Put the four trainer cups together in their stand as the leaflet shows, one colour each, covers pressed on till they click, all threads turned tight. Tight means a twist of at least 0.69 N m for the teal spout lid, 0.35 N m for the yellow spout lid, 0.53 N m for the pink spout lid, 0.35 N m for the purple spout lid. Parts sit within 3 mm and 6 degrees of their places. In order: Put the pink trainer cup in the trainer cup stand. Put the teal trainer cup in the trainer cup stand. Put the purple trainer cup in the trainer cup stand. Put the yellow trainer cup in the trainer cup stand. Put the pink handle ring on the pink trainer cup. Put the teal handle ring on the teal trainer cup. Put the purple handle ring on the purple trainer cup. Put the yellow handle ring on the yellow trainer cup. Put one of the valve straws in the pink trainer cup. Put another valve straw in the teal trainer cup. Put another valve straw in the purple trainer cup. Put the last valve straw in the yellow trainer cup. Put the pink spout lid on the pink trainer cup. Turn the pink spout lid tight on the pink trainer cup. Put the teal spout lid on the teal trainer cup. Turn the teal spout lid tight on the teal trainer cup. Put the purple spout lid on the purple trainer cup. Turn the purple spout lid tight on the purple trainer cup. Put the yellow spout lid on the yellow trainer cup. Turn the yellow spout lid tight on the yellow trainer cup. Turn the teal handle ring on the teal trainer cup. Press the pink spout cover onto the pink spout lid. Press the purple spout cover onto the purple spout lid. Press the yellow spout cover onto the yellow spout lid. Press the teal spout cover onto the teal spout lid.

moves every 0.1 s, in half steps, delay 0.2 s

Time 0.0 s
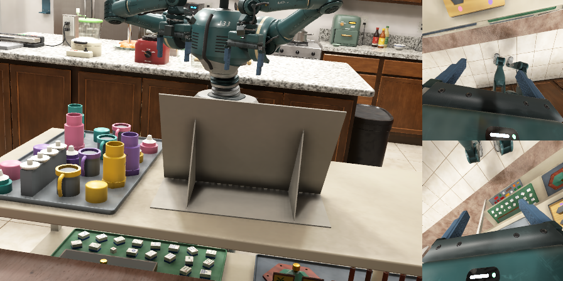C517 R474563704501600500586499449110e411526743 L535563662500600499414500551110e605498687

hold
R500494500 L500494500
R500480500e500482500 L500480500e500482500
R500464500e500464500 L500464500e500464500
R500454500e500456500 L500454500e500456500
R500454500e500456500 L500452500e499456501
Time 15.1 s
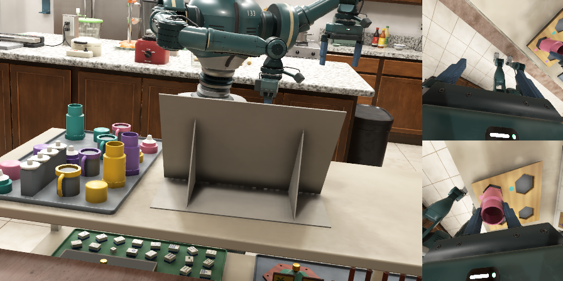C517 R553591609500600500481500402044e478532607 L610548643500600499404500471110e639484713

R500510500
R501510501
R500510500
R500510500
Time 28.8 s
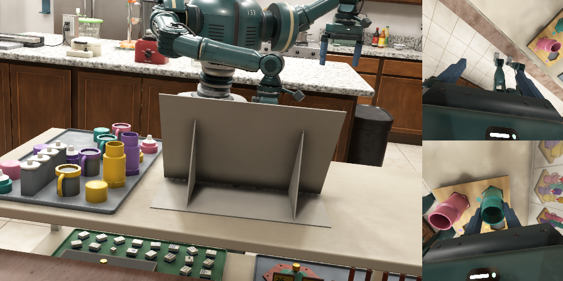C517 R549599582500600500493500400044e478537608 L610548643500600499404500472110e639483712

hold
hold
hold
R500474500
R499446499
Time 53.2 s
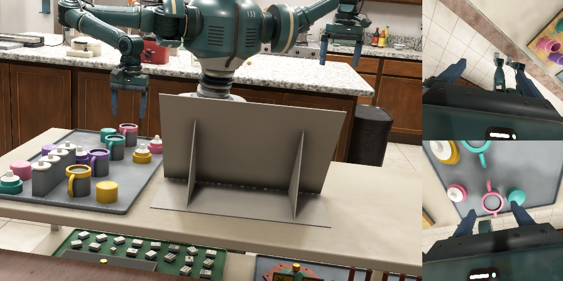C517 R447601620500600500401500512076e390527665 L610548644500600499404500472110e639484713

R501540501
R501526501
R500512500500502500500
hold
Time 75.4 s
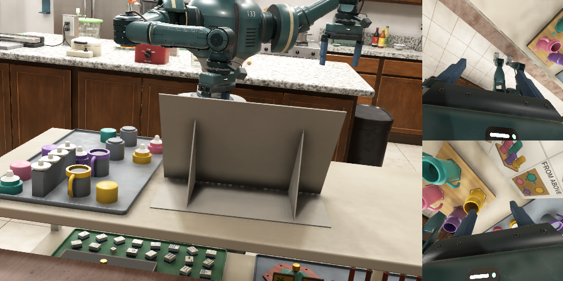C517 R509584571500600499436500423074e443531609 L610548644500600499404500471110e639484713

R427508481500534500500e452502518
R427508481500534500500
R429506482500536500500
R429508482500536500500
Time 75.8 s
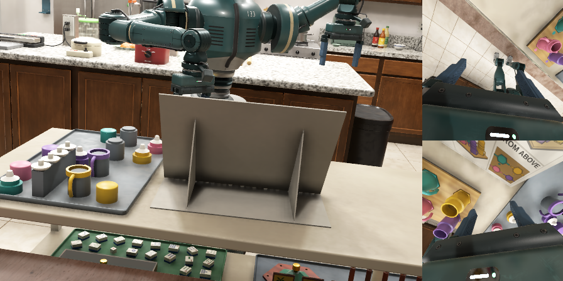C517 R492586567500600499418500443074e432531613 L610548644500600499404500471110e639484713

R429508482501536501500
R429506482501536501500
R429506482500534500500
R427508481500534500500
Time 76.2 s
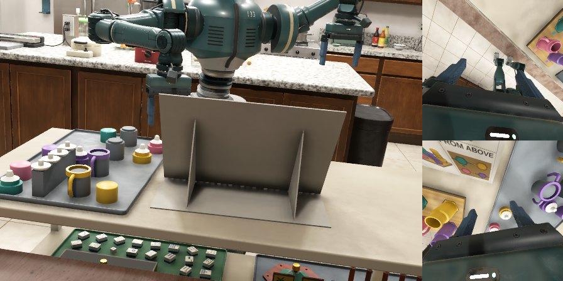C517 R477588563500600500405500469074e424532617 L610548643500600499404500472110e639484713

R427508481499536501503
R425508481499536501500
R420508479500534500500
R412510477500530500500
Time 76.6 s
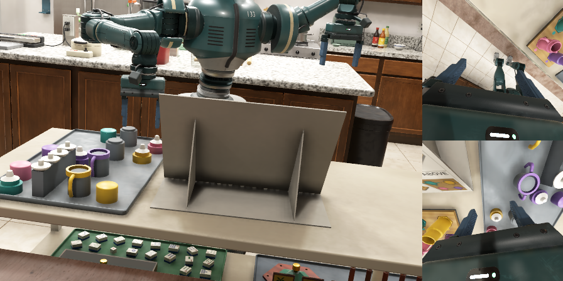C517 R460589559500600500400500496074e418532622 L610548643500600499404500471110e639484713

R407514476500524500500
R426522482500512500500
R450528489499504501500
R476524494
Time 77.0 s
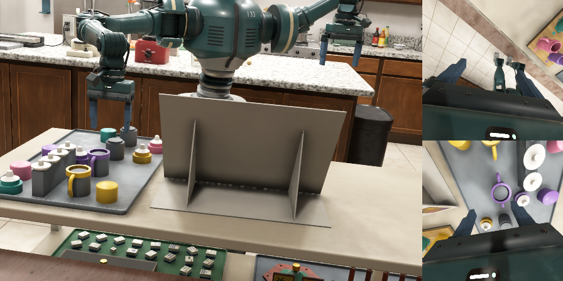C517 R441593554500600500401500513077e415533624 L610548643500600499404500472110e639484713

R493518499
R500510500500500500500
hold
hold
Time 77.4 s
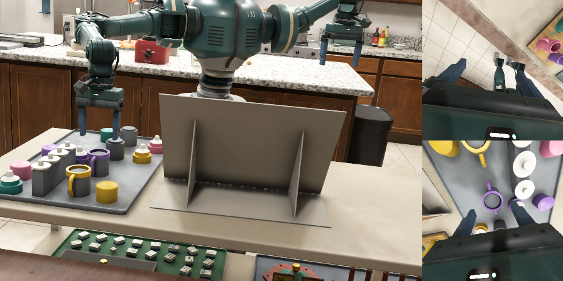C517 R438597553500600500401500514077e415535625 L610548643500600499404500471110e639484713

R500520500
R500540500
R501552501
R501552501e507510496
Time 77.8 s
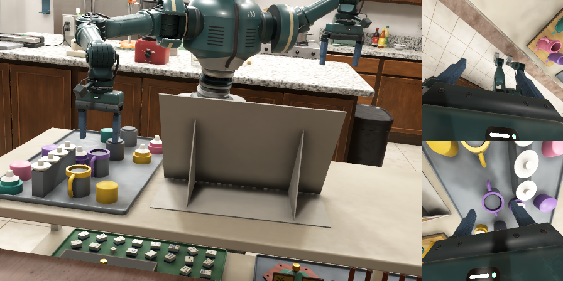C517 R438601553500600500401500514077e415536624 L610548644500600499404500471110e639484713

R500540500
R499524499
R500512500
hold
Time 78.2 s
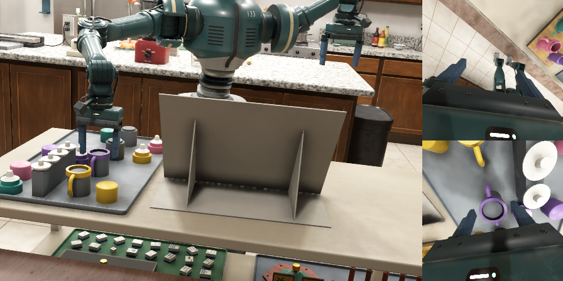C517 R438610553500600500401500514077e417538624 L610548643501600499404500472110e639484713

hold
R500500500500500500460
R499500501500500500460
R499500501500500500460
R500500500500500500460
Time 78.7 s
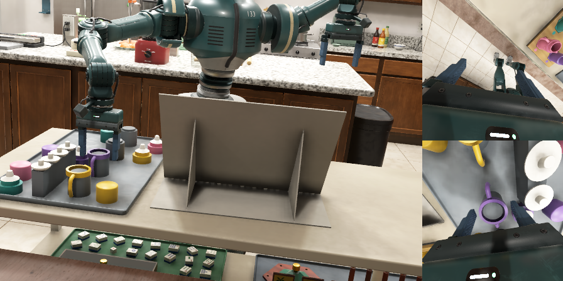C517 R438611553500600500401500514069e417539624 L610548644500600499404500472110e639484713

R500500500500500500460
R500500500500500500490
R500500500500500500490
R500500500500500500490
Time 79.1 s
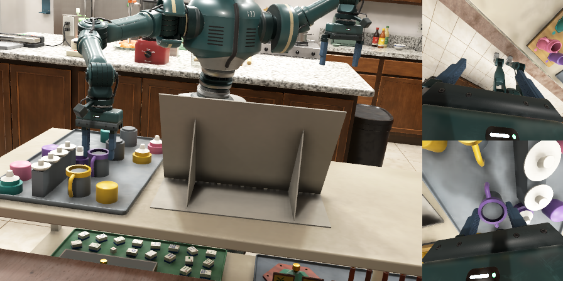C517 R438611553500600500401500514057e417539624 L610548643500600499404500471110e639484713

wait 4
R500476500
R500448500
R503422500
R504408501
R512406508500498500500
